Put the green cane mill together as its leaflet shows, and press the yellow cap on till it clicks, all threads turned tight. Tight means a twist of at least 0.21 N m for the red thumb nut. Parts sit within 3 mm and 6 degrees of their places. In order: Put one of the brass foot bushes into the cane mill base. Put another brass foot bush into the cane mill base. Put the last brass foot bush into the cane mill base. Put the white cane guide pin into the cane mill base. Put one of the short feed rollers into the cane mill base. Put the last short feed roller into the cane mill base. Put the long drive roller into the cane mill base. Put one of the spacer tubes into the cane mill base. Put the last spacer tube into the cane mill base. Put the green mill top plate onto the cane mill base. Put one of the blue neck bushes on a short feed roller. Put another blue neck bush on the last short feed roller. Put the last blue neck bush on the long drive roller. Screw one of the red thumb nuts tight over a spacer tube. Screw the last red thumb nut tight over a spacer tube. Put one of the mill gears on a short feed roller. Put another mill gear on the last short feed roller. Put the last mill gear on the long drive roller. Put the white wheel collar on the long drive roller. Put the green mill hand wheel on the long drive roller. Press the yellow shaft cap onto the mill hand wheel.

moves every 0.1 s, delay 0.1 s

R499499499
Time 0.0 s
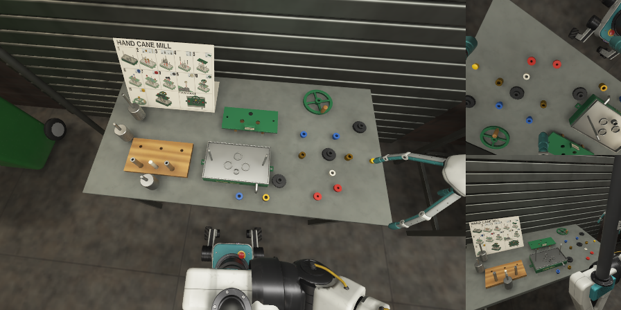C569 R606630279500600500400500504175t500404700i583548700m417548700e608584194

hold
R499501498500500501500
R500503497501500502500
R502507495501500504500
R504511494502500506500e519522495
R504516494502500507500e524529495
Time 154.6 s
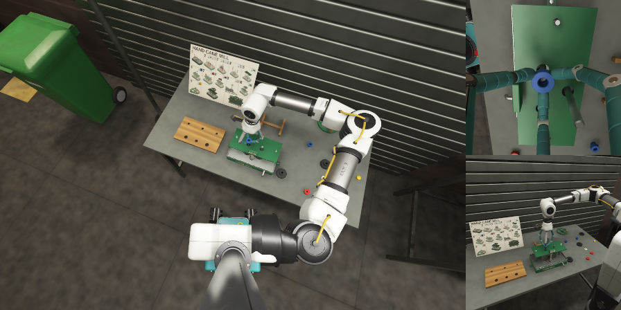C569 R518734366500600500577500564024t500482699i515509699m483510699e598644331

R500516499
R499517499
R499516499
R499513499
R499510499
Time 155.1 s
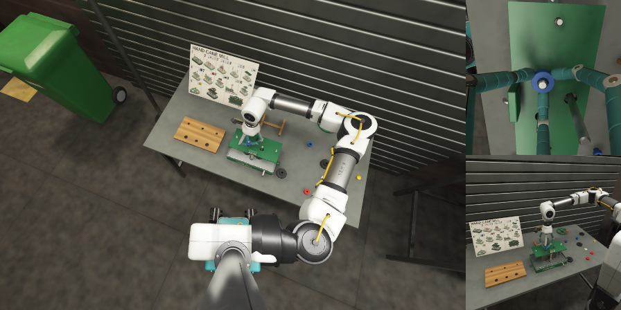C569 R518741366500600499577500564024t500482699i515509699m483510699e597648332

R499506499
hold
hold
Rt500509497i487492495m512493496
Rt500503499i496497499m504498499
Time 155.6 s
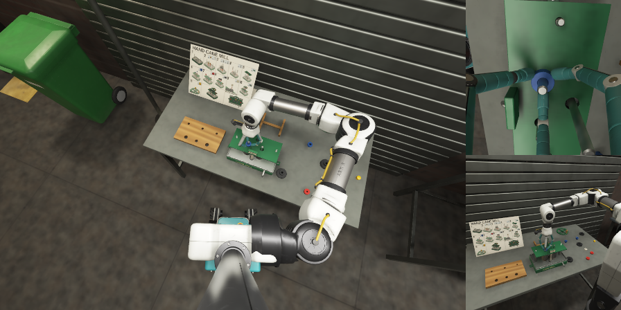C569 R518744366500600500577500564024t500482699i515509699m483509699e597649332

Rt500499500i501500500m500501500
Rt500499500i501501500m499501500
Rt500499500i502501500m499501500
Rt500498500i502501500m498501500
Rt500495500i507504500m495503500
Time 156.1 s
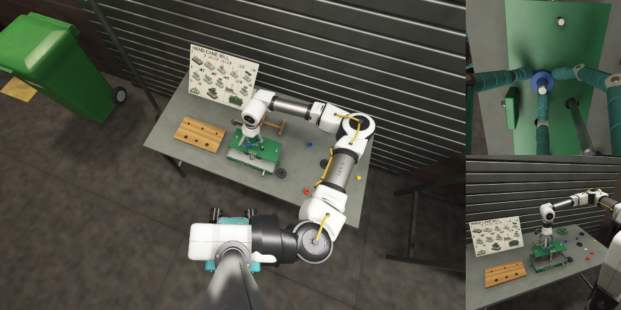C569 R518744366500600500577500564028t500479699i516509699m482510699e597649332

Rt500494500i508505500m493504500
Ri509505501m493505501
Ri506504501m495504501
R499498499t500498500i505503501m496503500
R499490499t500500501m497502500
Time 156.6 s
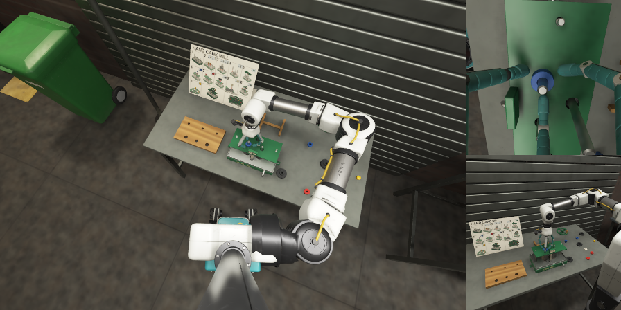C569 R518744366500600499577500564043t500473699i524514699m475514699e597649332

R500479499500502500500i503502501
R502463500500505500500t500501500i499499500m502498500
R506451500500509500500i497498500m503498500
R515443501500512500500i496498500
R526442503500513500500e523472481
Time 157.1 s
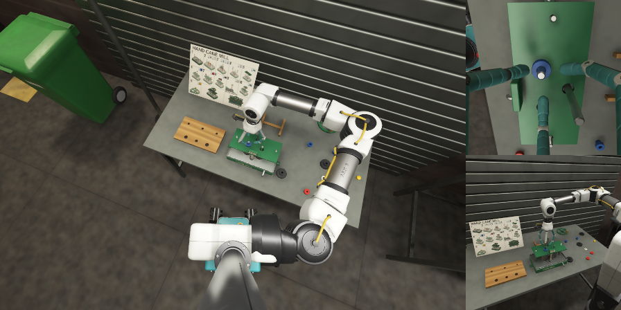C569 R520732366500600500581500559044t500473699i526515700m475514699e599645331

R539449505500513500500
R550459507500514500500
R559474508499514499500
R564486509499514499500
R567497510500514499500
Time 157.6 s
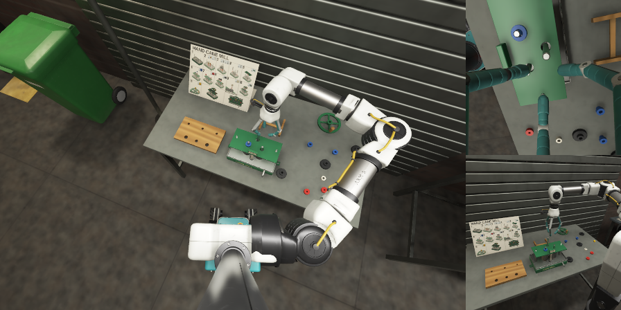C569 R538715369500600500591501542042t500473699i524514700m476514699e610637321

R567505509500514500500
R567511509500514500500e530510467
R565515509500514500500e526509469
R564518509500513499500
R563521509500514499500
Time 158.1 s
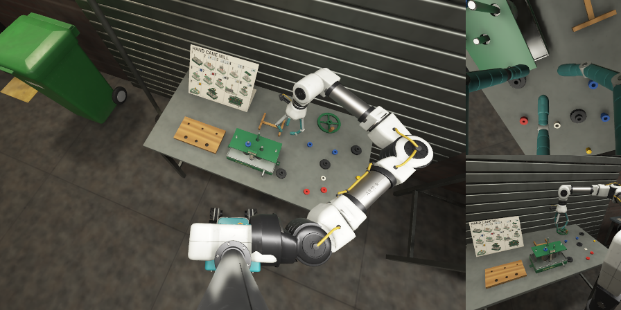C569 R565719373499600499597501524042t500473699i524514700m476514699e623640307

R563525509500514499500
R561529509501514499500
R558534508501513499500
R555538507501513499500
R551544506500514499500
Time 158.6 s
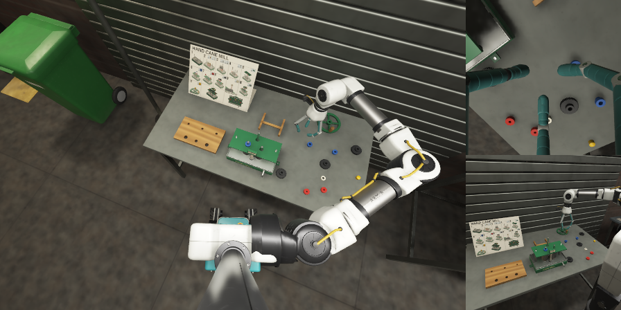C569 R591730377499600499600501505042t500473699i524514700m476514699e629645298

R546549506500514499500e503517495
R539554505501514499500e500517501
R532558504501514499500
R523559502501513500500
R516557501501512500500
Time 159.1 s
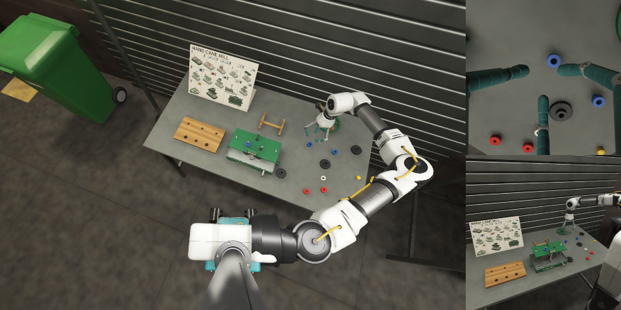C569 R608752379500600499599500485042t500473699i524514700m476514699e630652297

R509549500501510500500
R504538500501508499500
R501522499501505499500
R499510499
hold
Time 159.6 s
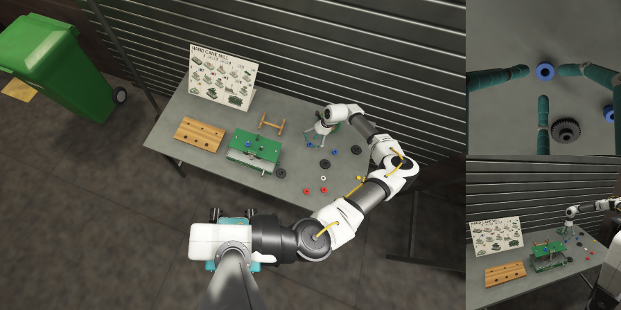C569 R612769380500600499596500473042t500473699i524514700m476514699e627659299

hold
hold
R499509498
R500519498
R500525498
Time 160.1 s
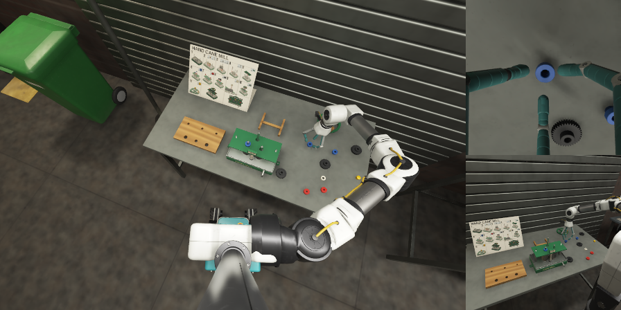C569 R612771380500600500596500472042t500473699i524514700m476514699e627660300

R501523499
R500515499501500500500
hold
hold
Rt500502500i497498500m502499500
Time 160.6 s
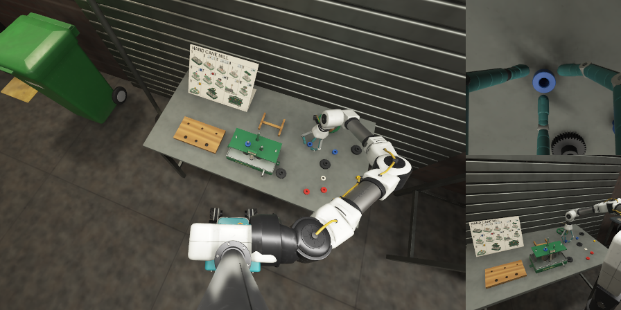C569 R612779380500600500596500472042t500473699i524514700m476514699e626664301

Rt500505500i495497500m504498500
hold
Rt500505500i495497500m503498500
Rt500505500i495497500m503498500
Ri495497500m503498500
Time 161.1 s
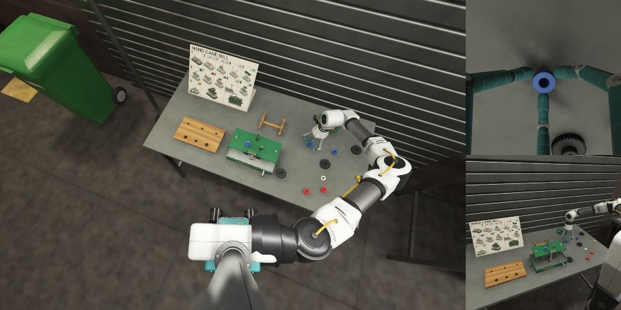C569 R612779380500600500596500472030t500479699i518510700m480512699e626664301

Rt500505500i495497499m503498500
Rt500503499i495497498m504498499
Rt500508497i489493495m510494496
Rt500512495i483490493m517490494
Rt500513495i483490493m517490494
Rt500512496
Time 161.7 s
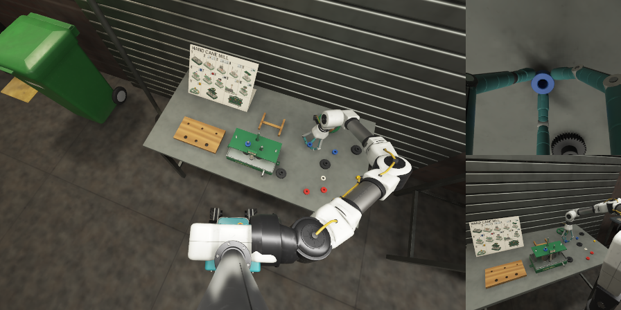C569 R612779380500600500596500472024t500482699i515508699m481510699e626664301

hold
Ri483491494m517490494
hold
hold
R498489499
R497478498
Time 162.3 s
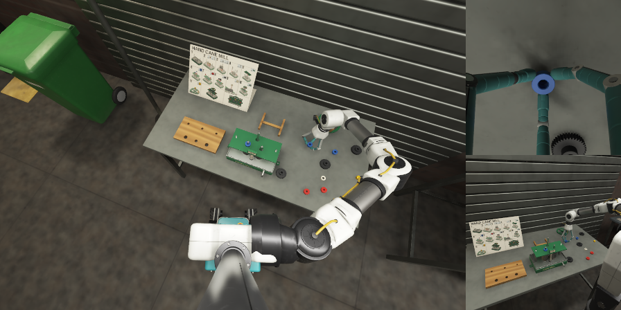C569 R612779379500600500596500472024t500483698i515508699m481510699e626664301

R495463498
R490452496e507479493
R483445493
R473442491t500511497i482492494m518491494
R465445487
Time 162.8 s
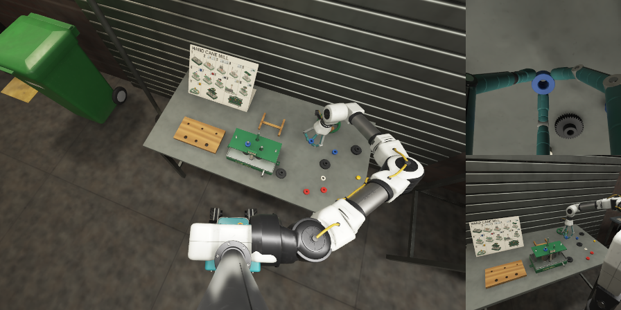C569 R609763378500600501596500472024t500483698i515509699m481510699e629658298

R457448485
R451455483
R446460482t500509498i485492495m515492495
R442465481t500506499i488494496m512493496
R440469480
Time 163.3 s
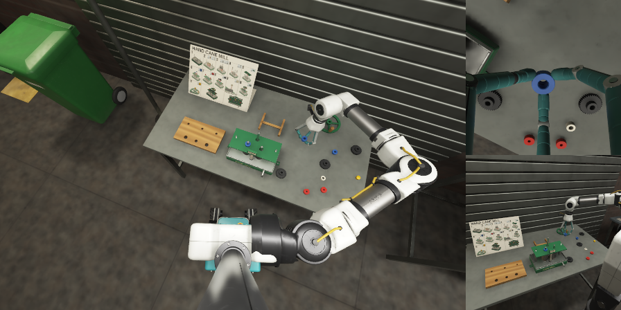C569 R590744373500600501596500472024t500483699i515509699m482511699e630650295

R439474479t500507498e491489514
R438476479m512494496e489488517
R438477479e487487519
R438478479
R438477479
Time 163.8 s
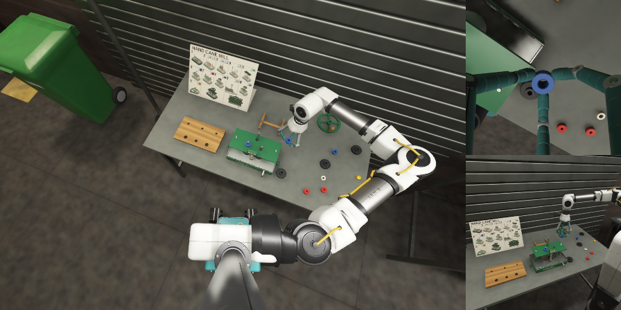C569 R566733365500600501596500472025t500482699i515509699m482511699e627645301

R437478479
R439481480499500500500
R444487481
R455496484
R468504488
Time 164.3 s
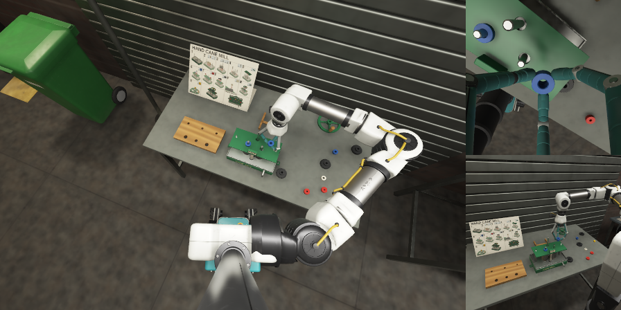C569 R542726358501600500596500472025t500482699i515509699m482511699e618640313

R482506492
R491504496500500501500
hold
hold
hold
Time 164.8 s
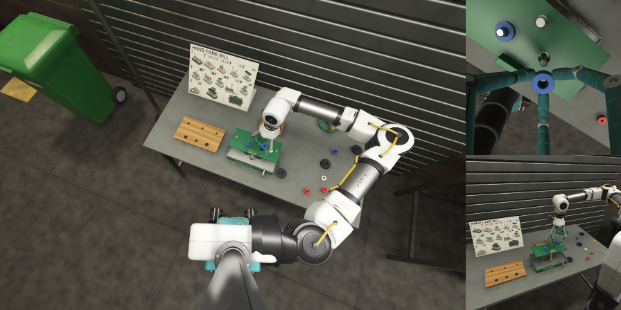C569 R536727356500600500596500472025t500482699i515509699m482511699e614641317

R499501502
R498504506
R497506509
R497508509
R497509507e496502504
R498511503
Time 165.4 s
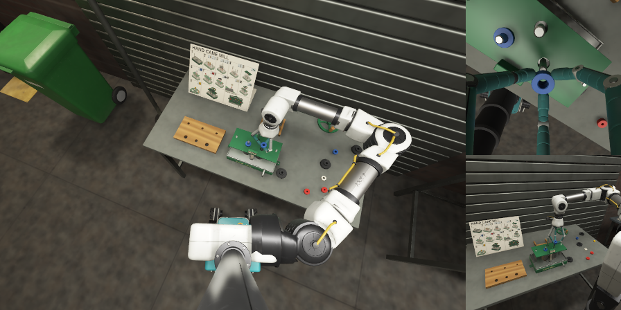C569 R536729358500600500596500472025t500482699i515509699m482511699e613642319

R498510501
R499508500
R499504499
hold
hold
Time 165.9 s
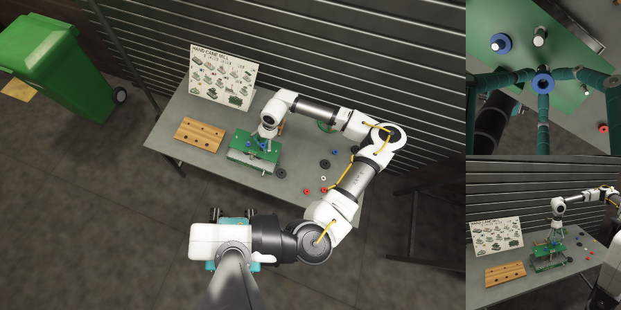C569 R535734360500600500596500472025t500482699i515509699m482511699e612644320

hold
R499504499
R499509499i488493496m513494496
R499514499
R499516500501500500500
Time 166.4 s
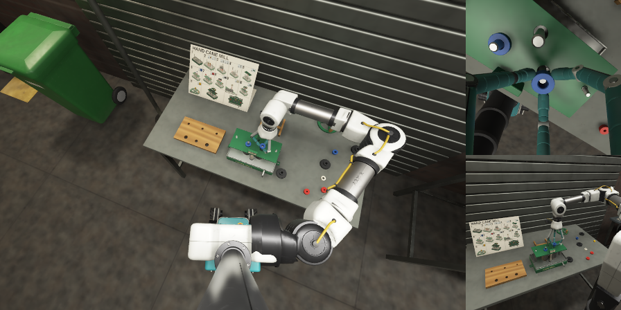C569 R535736359500600500596500472025t500482699i515509699m482511699e612645320

R499516500
R499516499
R499513499
R499510499
hold
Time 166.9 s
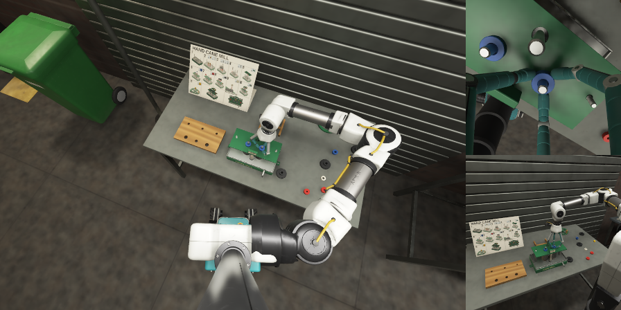C569 R535743360500600500596500472025t500482699i515509699m482511699e612648320

hold
R499500499
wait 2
Rt500504499i494497498m506496498
Rt500501500i500500501m500500501
Rt500499500i501501500m499501500
Rt500498500i502501500m499501500
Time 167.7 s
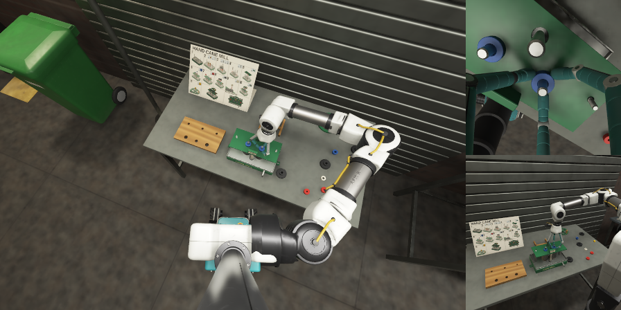C569 R535744360500600501596500472025t500482699i515509699m481511699e612648321

Rt500498500i502501500m499501500
Rt500497500i503502500m498502500
Rt500494500i508505500m494504500
Ri510505500m493504500
Rt500496500i509505500m493504500
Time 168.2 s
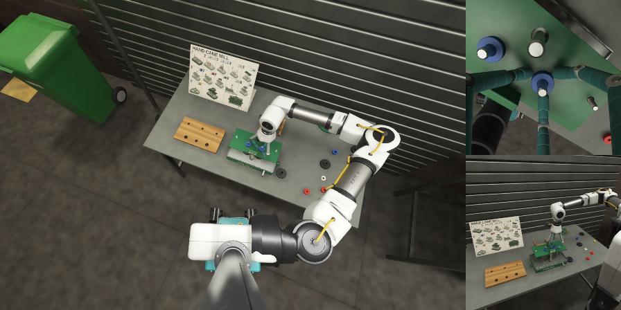C569 R535744360500600501596500472033t500477699i518511699m478513699e612649321

Ri506503501m495502501
R499494499t500499500i504502501m496502501
R499485499i500500501m502499501
R505472500500501500500i498499500m504498500
R515461500500503500500i497498500
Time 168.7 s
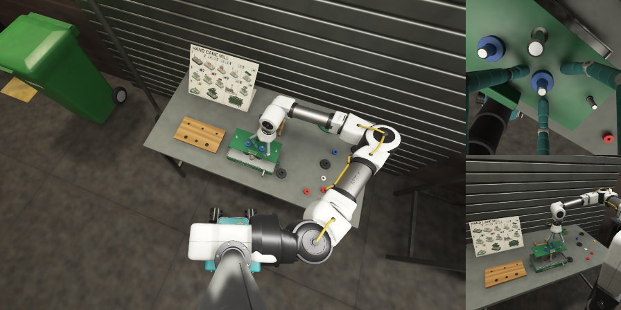C569 R536743360500600501596500472048t500473699i527516700m471517700e612648320

R532460502500504499500t500504500i495497499m505497499e523483475
R548469502500505499500t500509498i488493497m511494497e530488466
R561482504500505499500t500499500i499500500m501500500e534494459
R567494504500505500500i503502501
R569503504500505500500m494503502
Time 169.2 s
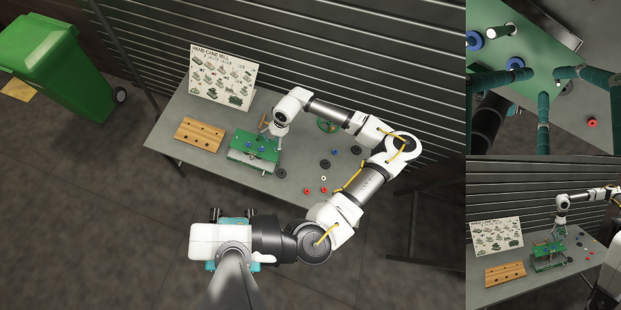C569 R549730361500600501594500467028t500479698i517510698m482511698e621642310

R569509504499506500500
R568513504499506499500
R568515505500506499500
R568516505500505499500e517507467
R568516504500505499500
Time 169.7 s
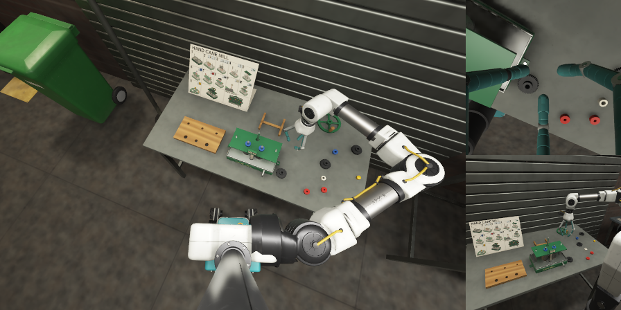C569 R577733363500600500592500460041t500473699i523514699m476514700e631646294

R568516504500505499500
R568516504500505499500
R568517504501505499500
R568517504501505500500
R567519504501506500500
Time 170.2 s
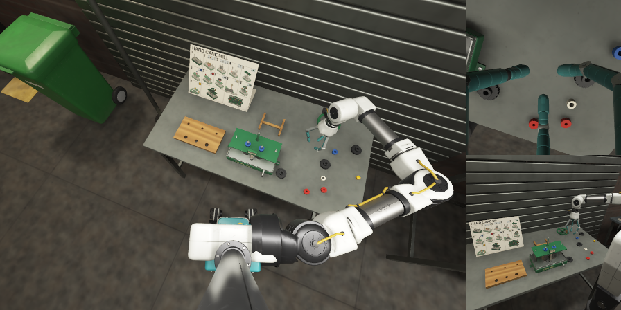C569 R606741364500600499589500453041t500473699i523514699m476514700e636649283

R566521504500506499500
R564526504500506499500e500506502
R561532504500505499500
R554538504501505499500
R545543503501505499500
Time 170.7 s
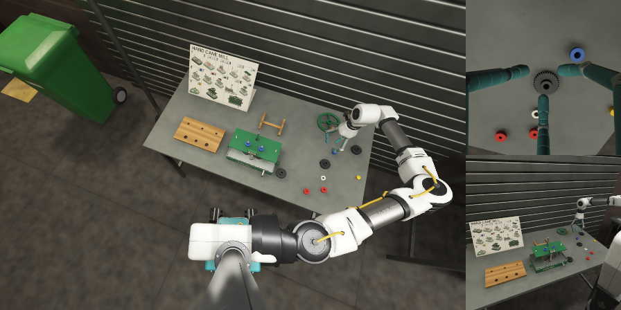C569 R633751366500600499584500446041t500473699i523514699m476514700e636652281

R533544501501504499500
R520540500501504499500
R509529499
hold
R500505499
